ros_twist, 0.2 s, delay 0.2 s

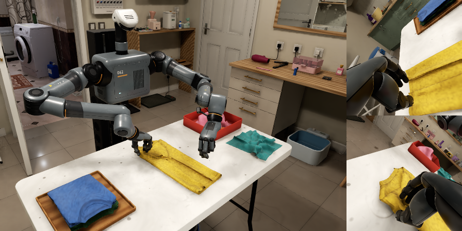R 396 -138 36, -1 7 -100, -8 99 7, 25, tips 16 26 123, 25 68 125, 6 68 124, -13 41 67. L 678 -5 113, 14 0 -99, -34 94 -5, 30, tips 17 -24 124, 26 -70 124, 6 -70 125, -13 -40 67. Base. Camera 1250 -775 735, -64 63 -43, 69 73 4

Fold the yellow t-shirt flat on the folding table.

right_twist: {linear: {x: -0.003, y: -0.003, z: 0.023}, angular: {x: -0.01, y: 0.00, z: -0.04}}
right_gripper: {position: 0.028}
right_thumb: {thumb_x: 0.000, thumb_y: 0.000, thumb_z: 0.000}
right_index: {index_x: 0.000, index_y: 0.000, index_z: 0.000}
right_middle: {middle_x: 0.000, middle_y: 0.000, middle_z: 0.000}
right_ring: {ring_x: 0.000, ring_y: 0.000, ring_z: 0.000}
left_twist: {linear: {x: 0.000, y: 0.000, z: 0.000}, angular: {x: 0.00, y: 0.00, z: 0.00}}
left_gripper: {position: 0.030}
left_thumb: {thumb_x: 0.000, thumb_y: 0.000, thumb_z: 0.000}
left_index: {index_x: 0.000, index_y: 0.000, index_z: 0.000}
left_middle: {middle_x: 0.000, middle_y: 0.000, middle_z: 0.000}
left_ring: {ring_x: 0.000, ring_y: 0.000, ring_z: 0.000}
cmd_vel: {linear: {x: 0.000, y: 0.000}, angular: {z: 0.00}}
